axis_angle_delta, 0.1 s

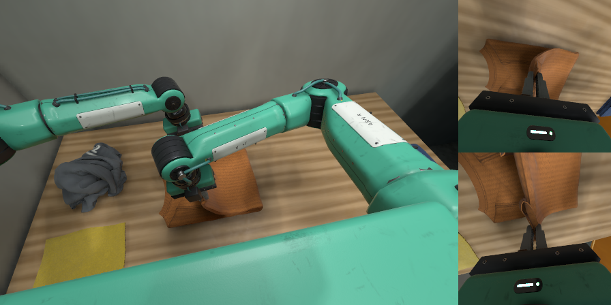R 368 13 971, 0 -17 -98, 1 -98 17, 7. L 570 19 968, 0 -18 -98, 1 -98 18, 7. Base. Head -12 54. Camera 127 -14 1509, 57 -12 -82, -20 -98 0

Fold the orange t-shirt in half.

right position: 0.0 0.7 -0.5; rotation: -0.98 -0.21 0.00 1.1; gripper: 0.4
left position: 0.1 0.7 -0.5; rotation: -0.98 -0.21 0.00 1.1; gripper: 0.6
base: 0.0 0.0 0.0
